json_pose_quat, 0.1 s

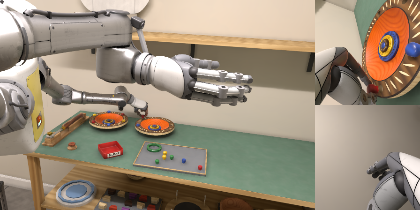R 552 -477 637, 100 -1 0, -1 -99 -13, 104, tips 9 -10 133, 25 112 135, 7 113 135, -11 113 131. L 644 665 76, 27 49 -83, -92 39 -6, 7, tips 16 -34 134, 17 -66 136, 7 -49 68, -11 -47 60. Base. Camera 285 -930 749, 26 90 -34, 96 -26 4
{"right": {"position": [0.552, -0.477, 0.637], "rotation": [0.040, -0.706, 0.050, -0.705], "gripper": 0.104, "thumb": [0.009, -0.010, 0.133], "index": [0.025, 0.112, 0.135], "middle": [0.007, 0.113, 0.135], "ring": [-0.011, 0.113, 0.131]}, "left": {"position": [0.644, 0.665, 0.076], "rotation": [0.260, -0.535, 0.793, 0.134], "gripper": 0.007, "thumb": [0.016, -0.034, 0.134], "index": [0.017, -0.066, 0.136], "middle": [0.007, -0.049, 0.068], "ring": [-0.011, -0.047, 0.060]}, "base": [0.000, 0.000, 0.000]}

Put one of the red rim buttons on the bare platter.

{"right": {"rotation": [0.040, -0.706, 0.050, -0.706]}, "left": {"position": [0.645, 0.664, 0.075], "gripper": 0.000, "thumb": [0.017, -0.045, 0.131], "index": [0.018, -0.055, 0.132]}}
